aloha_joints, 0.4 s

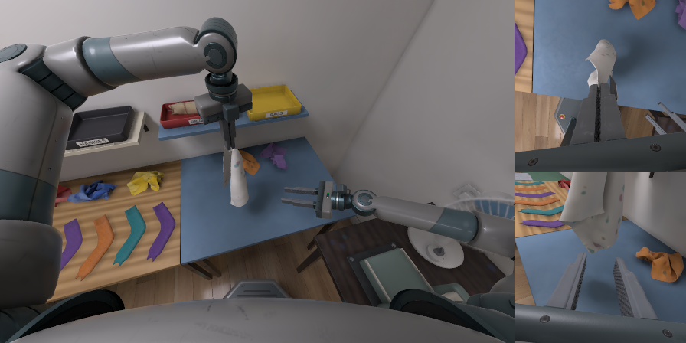R joints 39 63 -79 121 124 -9 -75, 473 -115 223, 32 89 -34, 94 -34 -1, 40. L joints 97 27 -83 115 96 -99 120, 524 83 442, 7 5 -100, 52 -85 0, 3. Torso joints 869. Base. Head 0 52. Camera 131 -2 807, 62 0 -79, 0 -100 0
[1.697, 0.471, -1.448, 2.007, 1.673, -1.731, 2.091, 0.02, 0.672, 1.100, -1.372, 2.107, 2.168, -0.152, -1.313, 0.31, 0.869, 0.000, 0.000, 0.000, -0.001, 0.902]

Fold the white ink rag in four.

[1.697, 0.471, -1.448, 2.007, 1.673, -1.731, 2.091, 0.04, 0.673, 1.100, -1.372, 2.107, 2.168, -0.151, -1.313, 0.31, 0.869, 0.000, 0.000, 0.000, -0.001, 0.901]
